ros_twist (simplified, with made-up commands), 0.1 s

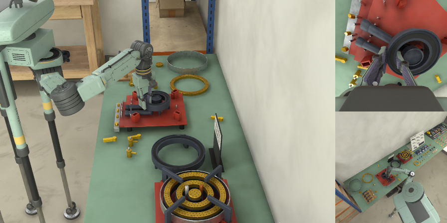R 637 25 86, 2 1 -100, 71 70 2, 22. Base. Camera 1028 -1371 1005, -17 81 -56, 98 20 -1

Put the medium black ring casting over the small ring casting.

twist: {linear: {x: 0.000, y: 0.000, z: 0.000}, angular: {x: 0.00, y: 0.00, z: 0.00}}
gripper: {position: 0.037}
cmd_vel: {linear: {x: 0.000, y: 0.000}, angular: {z: 0.00}}
